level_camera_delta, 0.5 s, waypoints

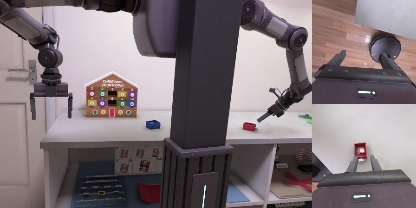R 587 305 1268, -56 74 37, 56 1 83, 38. L -368 239 862, 0 100 0, 93 0 36, 110. Base. Camera 372, 1 20 98, 100 -6 0

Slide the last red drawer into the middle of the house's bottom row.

R520503473503500502500 L500500500 B500500500
